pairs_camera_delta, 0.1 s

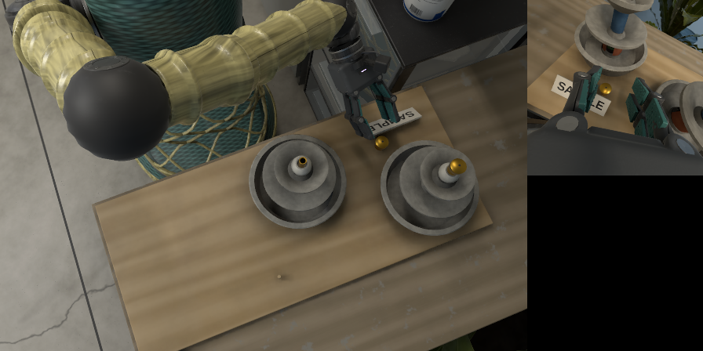R 226 -109 955, 44 79 43, -83 54 -15, 53. Camera 1800, 0 -26 -97

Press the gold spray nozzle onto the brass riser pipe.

position x=+10 y=+1 z=+21 rotation rx=+0.0 ry=+0.9 rz=+3.4
